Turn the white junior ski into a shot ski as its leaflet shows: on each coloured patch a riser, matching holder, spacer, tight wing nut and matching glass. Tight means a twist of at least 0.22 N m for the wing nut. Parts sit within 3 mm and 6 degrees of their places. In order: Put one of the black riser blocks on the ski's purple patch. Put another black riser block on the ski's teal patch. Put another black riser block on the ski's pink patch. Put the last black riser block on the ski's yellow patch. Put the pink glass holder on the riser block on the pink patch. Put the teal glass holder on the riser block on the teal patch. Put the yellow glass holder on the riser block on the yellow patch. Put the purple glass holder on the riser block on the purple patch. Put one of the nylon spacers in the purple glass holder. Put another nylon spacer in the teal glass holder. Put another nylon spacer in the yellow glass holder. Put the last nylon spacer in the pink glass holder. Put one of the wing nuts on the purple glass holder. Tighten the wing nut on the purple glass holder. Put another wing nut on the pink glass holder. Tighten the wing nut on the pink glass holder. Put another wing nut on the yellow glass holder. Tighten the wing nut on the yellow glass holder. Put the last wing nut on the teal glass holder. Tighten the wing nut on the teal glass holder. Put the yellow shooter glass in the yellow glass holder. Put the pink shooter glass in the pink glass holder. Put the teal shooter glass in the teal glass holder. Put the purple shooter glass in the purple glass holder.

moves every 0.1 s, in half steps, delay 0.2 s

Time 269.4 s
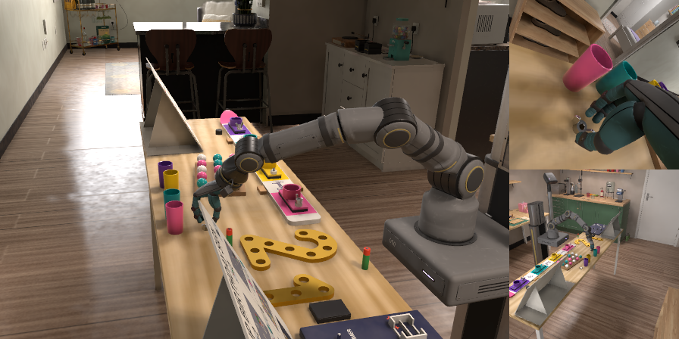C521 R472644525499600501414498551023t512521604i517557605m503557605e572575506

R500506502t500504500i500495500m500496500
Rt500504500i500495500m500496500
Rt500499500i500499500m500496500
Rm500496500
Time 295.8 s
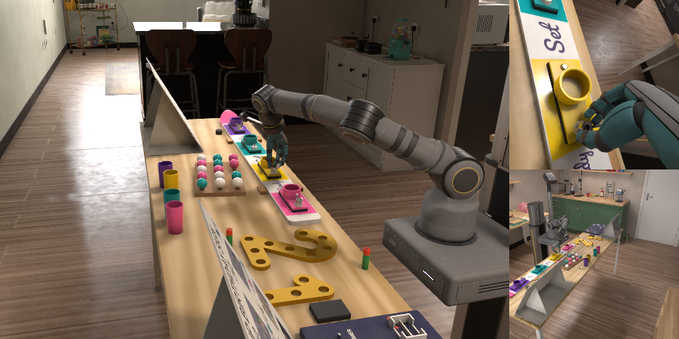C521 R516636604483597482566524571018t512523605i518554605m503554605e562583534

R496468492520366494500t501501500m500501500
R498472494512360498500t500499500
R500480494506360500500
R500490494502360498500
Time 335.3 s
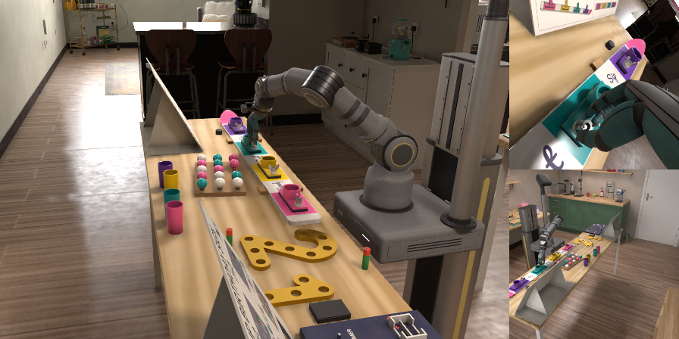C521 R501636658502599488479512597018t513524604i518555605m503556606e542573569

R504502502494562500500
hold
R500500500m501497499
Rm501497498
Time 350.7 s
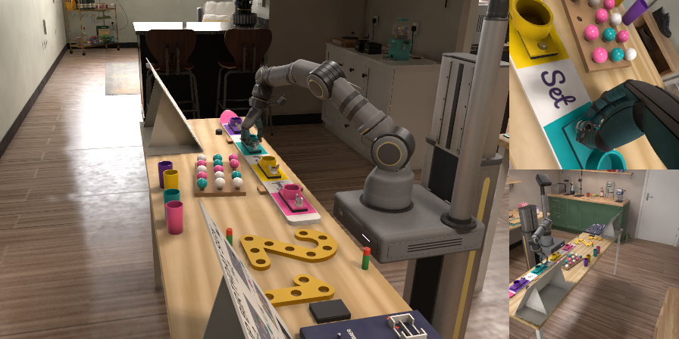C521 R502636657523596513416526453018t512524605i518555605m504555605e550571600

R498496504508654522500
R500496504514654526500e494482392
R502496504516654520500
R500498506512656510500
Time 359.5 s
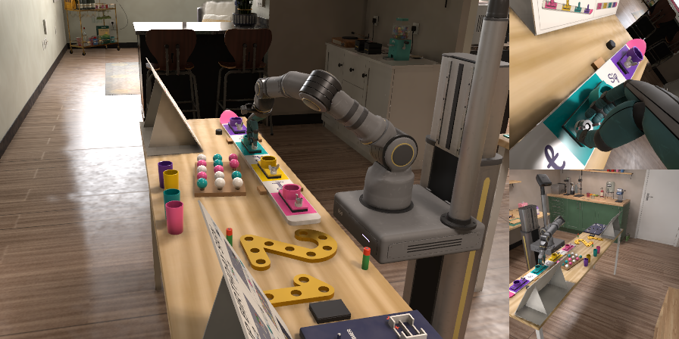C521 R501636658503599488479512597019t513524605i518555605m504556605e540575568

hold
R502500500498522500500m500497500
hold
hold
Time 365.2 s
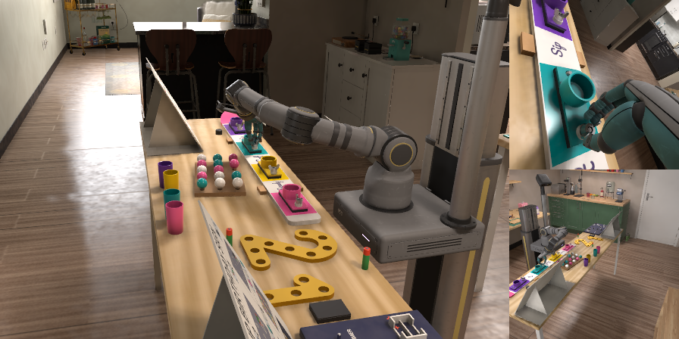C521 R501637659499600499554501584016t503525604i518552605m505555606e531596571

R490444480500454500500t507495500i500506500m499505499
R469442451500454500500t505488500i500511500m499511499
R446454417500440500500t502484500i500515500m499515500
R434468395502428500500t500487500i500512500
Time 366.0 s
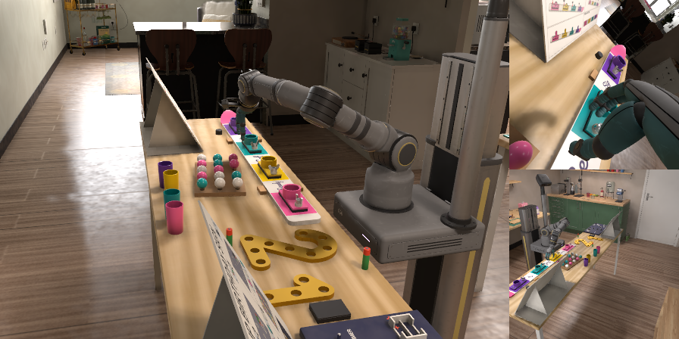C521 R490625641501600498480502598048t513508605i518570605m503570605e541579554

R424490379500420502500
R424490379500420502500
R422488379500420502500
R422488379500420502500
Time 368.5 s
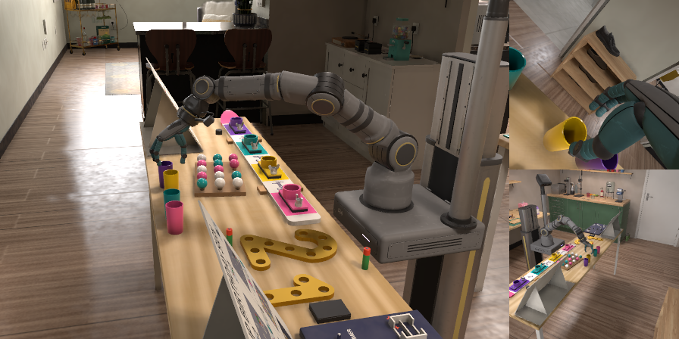C521 R444623571500600500403500476049t513508605i518570605m503570605e544572559

R500548502
R500542502
R500534502t500503500i500497500m500497500
R500522500t500505500i500495500m500495500
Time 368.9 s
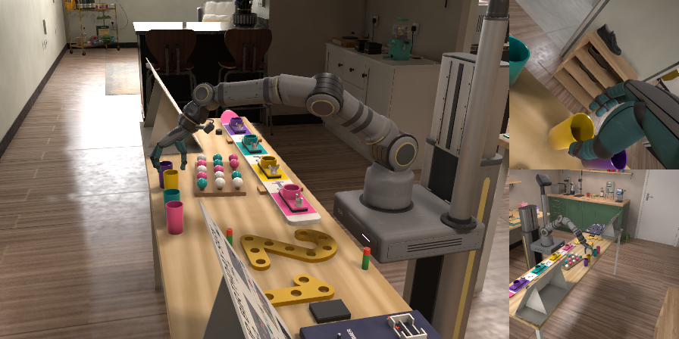C521 R444629572500600500403500476049t513508605i518570605m503570605e544573559

Rt500505500i500495500
R500504500t500505500i500495500m500495500
Rt500504500i500495500m500495500
Rt500504500i500495500m500495500
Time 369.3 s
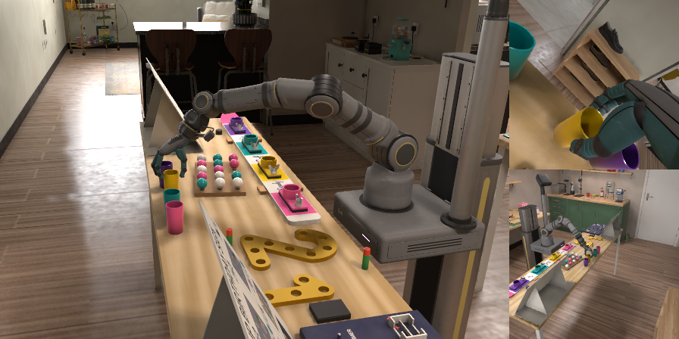C521 R444633572500600500403500476042t513512605i518566605m503566605e543574559

Rt499500500i499500500m500501500
Rt500504499i500498500m501500500
Rt500509498i500496499m500499499
R500488500500498500500t501512498i500493499m500497499e502502496
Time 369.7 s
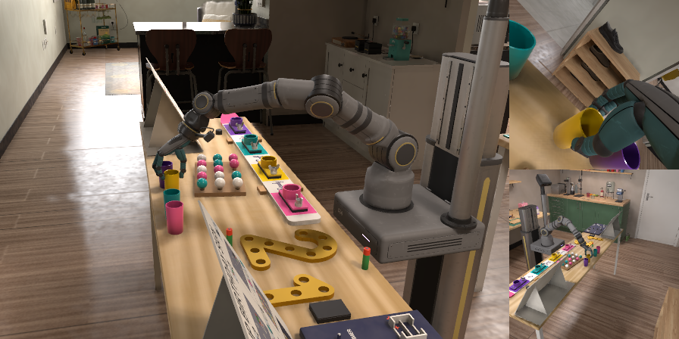C521 R444633572500600500403500476037t513513605i518563605m503563605e543574559

R502466502500496500500t501510499m500496499e504496498
R514440506500492500500t501510499i500492499m500495500
R534420515500488500500
R563420527500482500500t501511498
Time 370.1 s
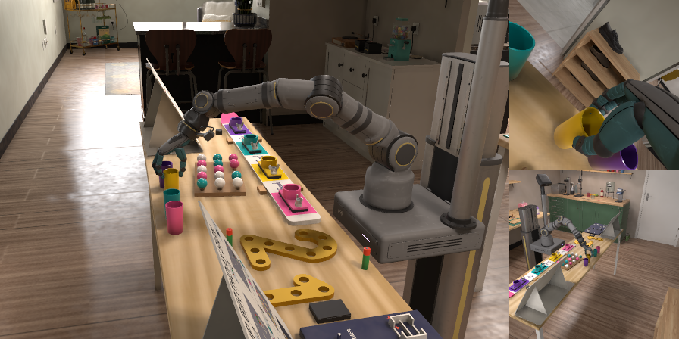C521 R444632572500600500403500475035t513515604i518563605m503564605e543574558

R591432538500480500500m500496499
R611454546500478500500
R623474552500478498500
R625488556500476498500e585438532
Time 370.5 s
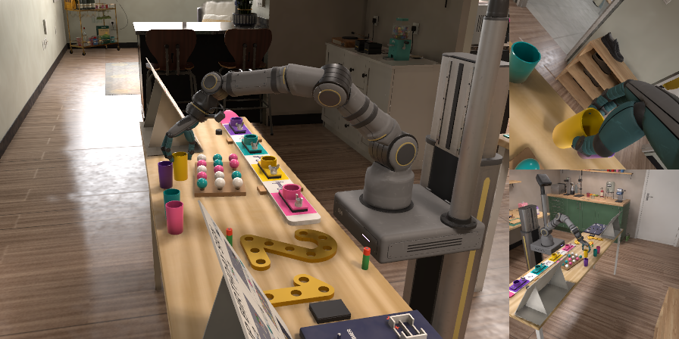C521 R452620575500600500406500467035t513515604i518562605m503563606e550566560

R625494562500476498500e581448537
R621496566500476498500
R617496574500476498500
R611496580500476498500
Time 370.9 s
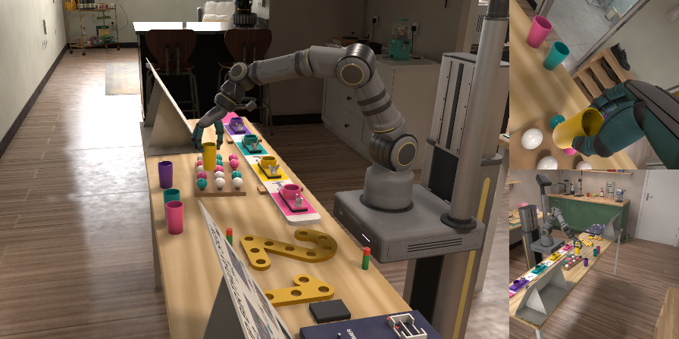C521 R472616583499600500411499455035t513515604i518562605m503563606e564554565

R608496588500476498500
R604496592500478498500
R600498596500478498500
R592500594500478498500
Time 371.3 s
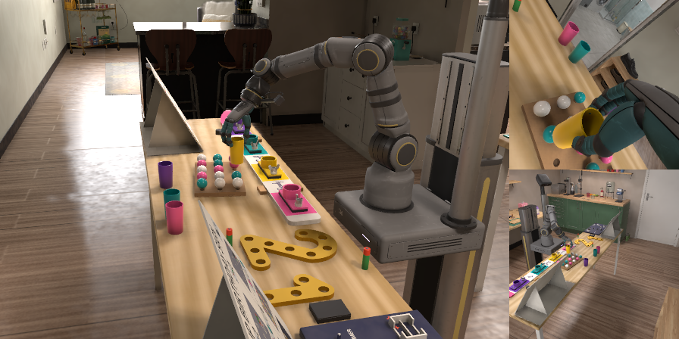C521 R491616596499600500417499444035t513515604i518562605m503563606e575549572

R584502588500480498500
R565510571500484498500
R547520549500488498500
R527524530
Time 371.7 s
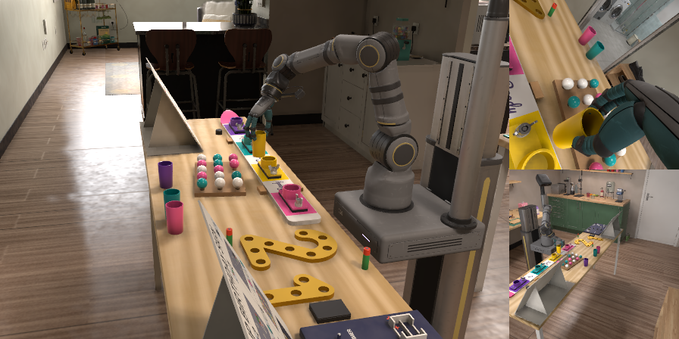C521 R507615610499600500425499434035t513515604i518562605m503563606e578548577

hold
hold
hold
hold
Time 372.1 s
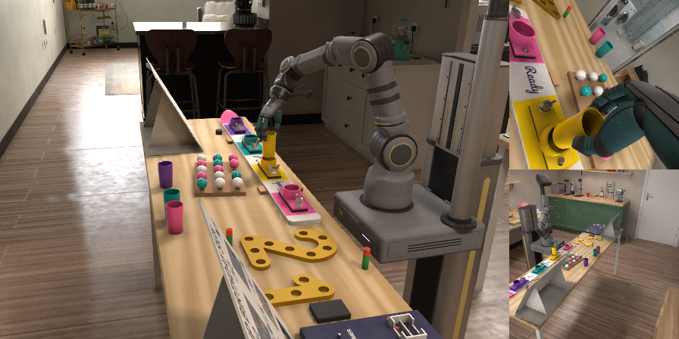C521 R513619617500600500428500430035t513515604i518562605m503563606e575549578

hold
hold
hold
R498500498
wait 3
R498504500500500502500
R498508498502500504500
R500518498
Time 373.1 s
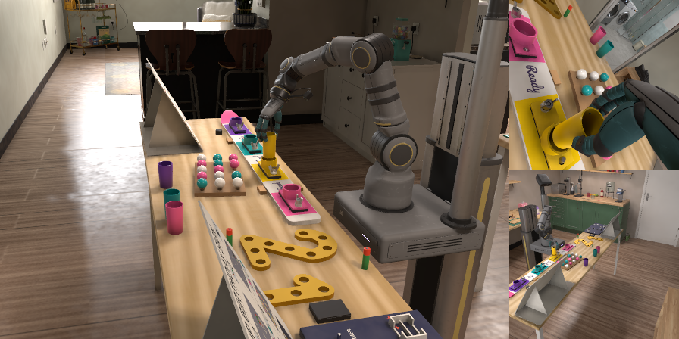C521 R513619617500600500428500430035t513515604i518562605m503563606e575549578

R500524498
R500530500
R498532500
R498530500
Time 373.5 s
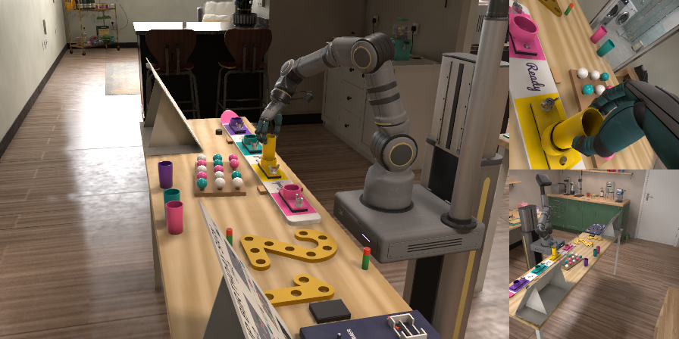C521 R513621617498600501428499430035t513515604i518562605m503563606e575549578

R498524500e482506496
R500516500
hold
hold
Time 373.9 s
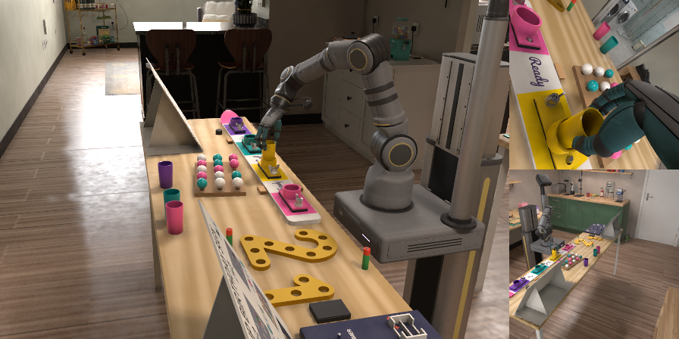C521 R513626617498600501428499430035t513515604i518562605m503563606e572550578

hold
R498500500500498500500t501508499i499495499m500497499
Rt500503500i500498500m500499500
R498498500500496500500t500499500i500501500m500501500
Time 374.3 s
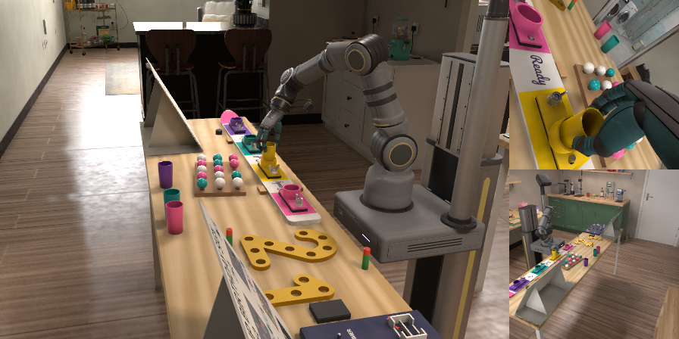C521 R513627617498600501428499430034t513515604i518562605m503563605e571550578

Rt500499500m500502500
Rt500498500i500502500m500502500
R500492500t500498500i500503500m500503500
R498474498t500495500i500506500m500505500
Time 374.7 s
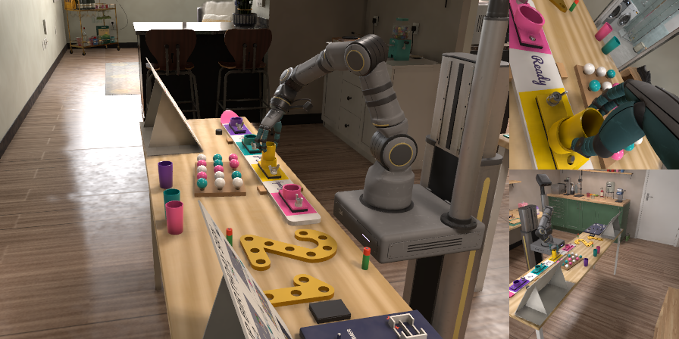C521 R513627617498600501430499429038t513513605i518564605m503564605e571551578

R494454492t500498500i500503500m500503500
R477452464t500497500i500504500m500504500
R459462431
R442478401
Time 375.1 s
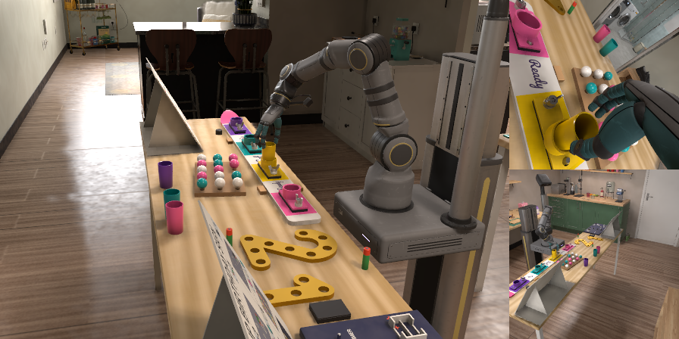C521 R512622616498600501429499429045t513510605i518568606m503568605e573550578

R432488385
R430494381
R428496379
R428498379498500500500
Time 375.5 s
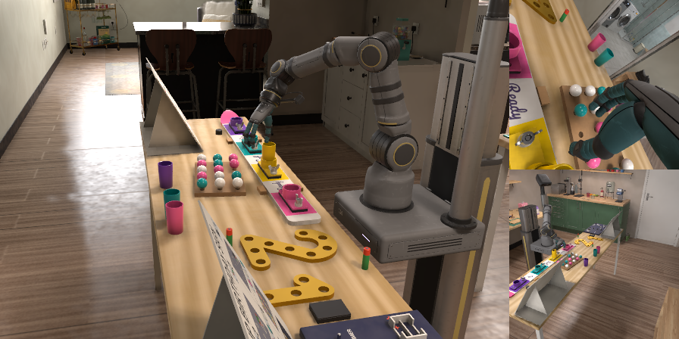C521 R503619601499600501430500429049t513508605i518570606m503570605e578548576

R428498379
R428500379
R428500379500502500500
R428500379e461520453
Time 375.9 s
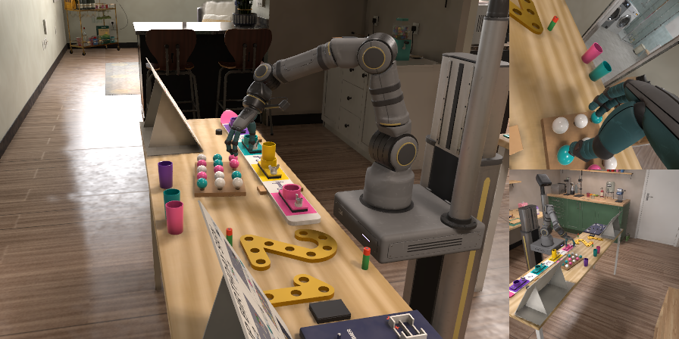C521 R491618582499600500429500429049t513508605i518570606m503570605e577549572

R428500379e457524447
R430500379
R430500381
R430500381498500500500
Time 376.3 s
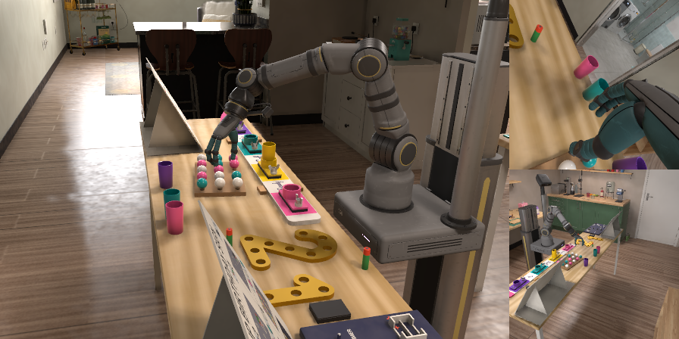C521 R479618562500600501429500430049t513508605i518570606m503570605e570551565

R428500379
R428502381
R430504383
R436508391
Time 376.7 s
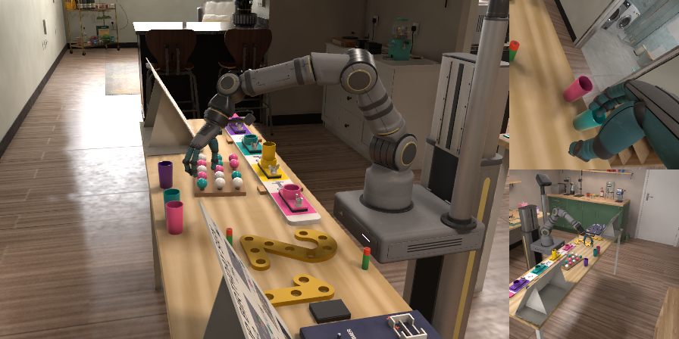C521 R468618543500600501429501430049t513508605i518570606m503570605e562557557

R442512405498502500500
R455520429
R469524453
R484520474
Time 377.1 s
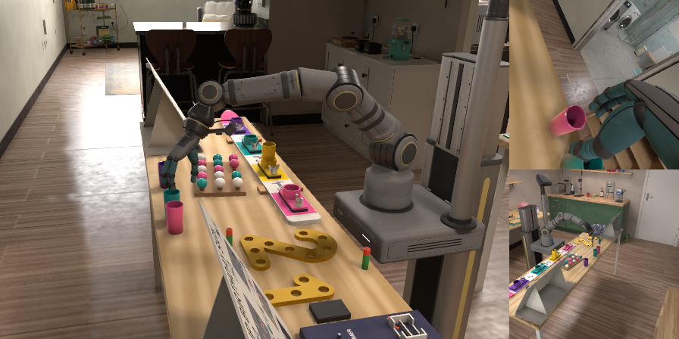C521 R457620525501600500429501430049t513508605i518570606m503570605e553567550

hold
hold
hold
hold
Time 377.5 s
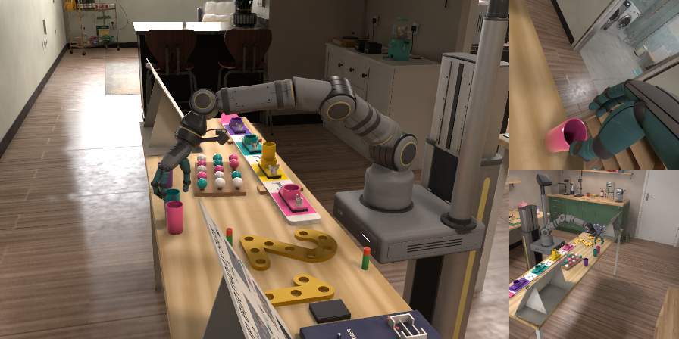C521 R454623520501600500428500430049t513508605i518570606m503570605e549572548

hold
hold
R500498504
hold
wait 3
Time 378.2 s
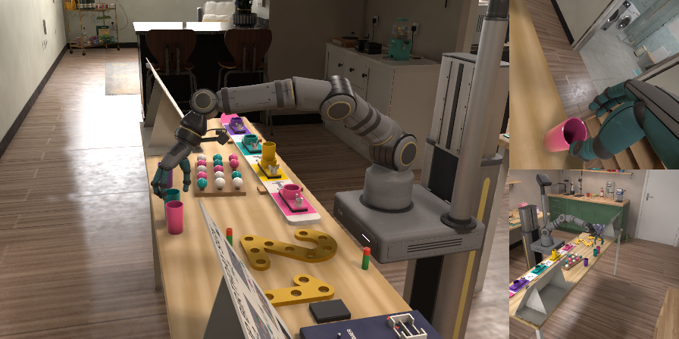C521 R454623521500600500428500430049t513508605i518570606m503570605e549572548

R500514502
R500530502
R500544502
R500548502
R498542500e498510490
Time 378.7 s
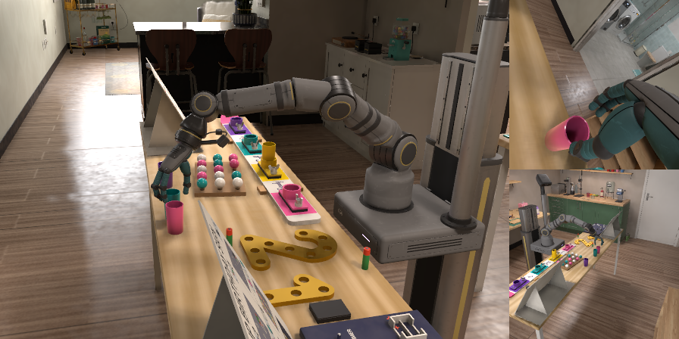C521 R454625521500600500428500430049t513508605i518570606m503570605e549572548

R500534500t500504500i500498500m500497500e498510490
R500522500t500506500i500495500m500495500
R500512502m500495500
Rt500505500i500495500m500495500
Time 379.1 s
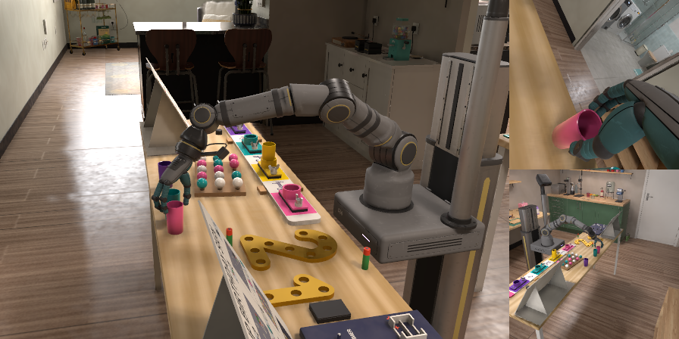C521 R454632521500600500428500430046t513510605i518569606m503569605e548574547

Rt500504500i500495500m500495500
R500500500t500504500i500494500m500494500
Rt500501500i500499500m500499500
Rt500506499i499497499m500499499
Rt500511498i499495499m500499499
